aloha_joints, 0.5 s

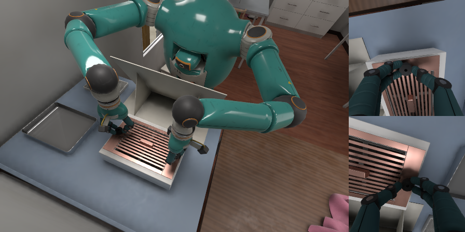R joints 110 45 -71 81 -89 93 -52, 567 -81 97, -1 -1 -100, 38 -93 0, 18, tips 0 -18 145, 12 16 147, -12 18 146. L joints 98 53 -57 91 -95 99 52, 553 143 95, 0 0 -100, 99 -12 0, 17, tips 0 17 145, 12 -17 147, -12 -17 146. Torso joints 391. Base. Camera 784 192 606, -58 -20 -79, -44 89 10
[1.715, 0.919, -1.003, 1.583, -1.662, 1.727, 0.901, 0.14, 0.000, 0.017, 0.145, 0.012, -0.017, 0.147, -0.012, -0.017, 0.146, 1.917, 0.785, -1.247, 1.416, -1.547, 1.620, -0.904, 0.14, 0.000, -0.018, 0.145, 0.012, 0.016, 0.147, -0.012, 0.018, 0.146, 0.391, 0.000, 0.000, 0.000]

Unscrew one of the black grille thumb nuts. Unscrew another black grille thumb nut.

[1.690, 0.914, -0.964, 1.592, -1.683, 1.751, 1.980, 0.02, 0.000, 0.004, 0.140, 0.012, -0.004, 0.142, -0.012, -0.006, 0.142, 1.905, 0.790, -1.228, 1.434, -1.552, 1.630, -1.980, 0.03, 0.000, -0.006, 0.140, 0.012, 0.004, 0.142, -0.012, 0.008, 0.143, 0.391, 0.000, 0.000, 0.000]
